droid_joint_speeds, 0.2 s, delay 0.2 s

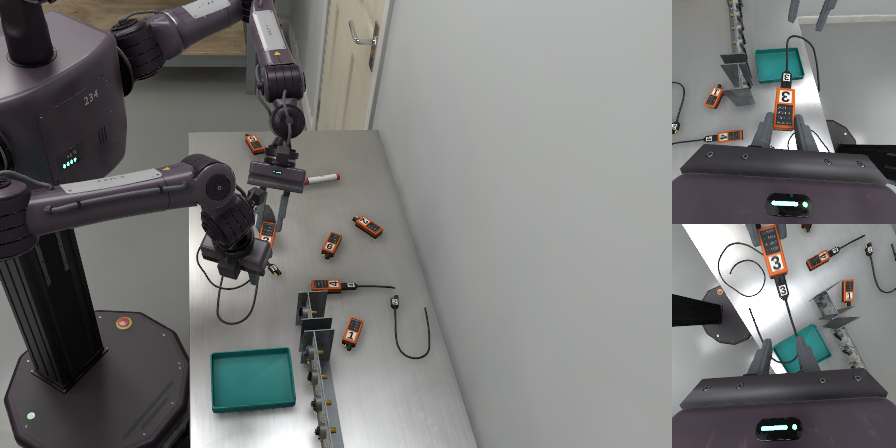R joints 116 22 -110 92 -63 31 -117, 500 -9 232, -5 28 -96, 98 21 1, 34. L joints 115 73 -118 124 -44 16 -100, 456 150 202, 22 -61 -76, -92 -40 5, 29. Torso joints 771. Base. Camera 947 -663 1182, -28 65 -71, 87 48 10

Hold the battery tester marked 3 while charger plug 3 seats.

[0.08, 0.02, 0.02, -0.03, -0.07, 0.09, -0.04, 0.69, 0.27, 0.54, 0.27, 0.27, -0.77, -0.09, 0.41, 1.00, 0.000, 0.000, 0.000, 0.00]
